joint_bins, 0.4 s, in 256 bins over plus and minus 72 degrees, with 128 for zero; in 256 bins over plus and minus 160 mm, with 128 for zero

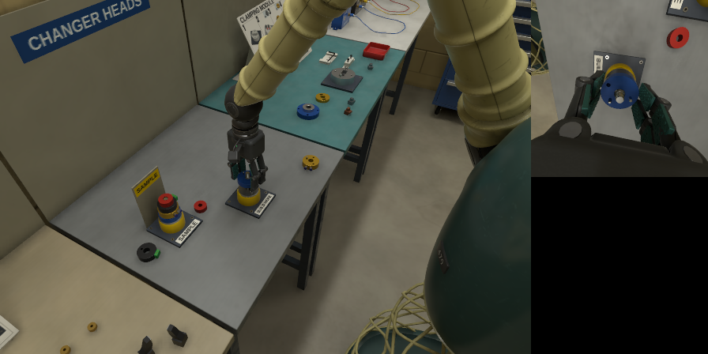R joints 149 -12 -11 120 29 -34 91, 630 -249 95, 0 -1 -100, 87 -49 0, 56. Torso joints 621. Camera 481 426 755, 11 -71 -70, -99 -15 0

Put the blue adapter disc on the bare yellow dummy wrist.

124 129 129 128 129 132 127 100 128
